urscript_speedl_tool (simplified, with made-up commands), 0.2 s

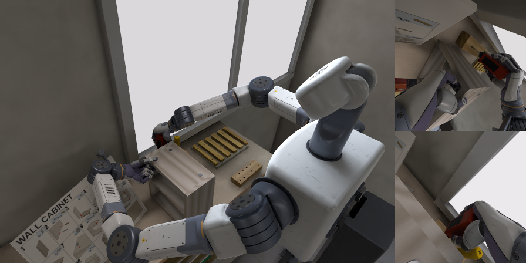R -131 834 907, -2 100 3, -87 -3 49, 36, tips 16 18 124, 20 70 125, 3 69 125, -12 63 121, -28 64 109. L -139 782 748, 87 -20 45, -13 -98 -17, 11, tips 15 -32 124, 24 -59 126, 7 -58 125, -10 -43 56, -22 -41 51. Base. Camera 1031, 2 64 77, 100 -4 0

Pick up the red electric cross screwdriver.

right: speedl(in_tool([0.000, 0.002, -0.122, 0.01, 0.00, -0.04]), a=5)
right: rq_move(199)
right: set_thumb([0.000, 0.000, 0.000])
right: set_index([0.000, 0.000, 0.000])
right: set_middle([0.000, 0.000, 0.000])
right: set_ring([0.000, 0.000, 0.000])
right: set_little([0.000, 0.000, 0.000])
left: speedl(in_tool([0.000, 0.000, 0.000, 0.00, 0.00, 0.00]), a=5)
left: rq_move(255)
left: set_thumb([0.000, 0.000, 0.000])
left: set_index([0.000, 0.000, 0.000])
left: set_middle([0.000, 0.000, 0.000])
left: set_ring([0.000, 0.000, 0.000])
left: set_little([0.000, 0.000, 0.000])
set_base([0.000, 0.000, 0.00])
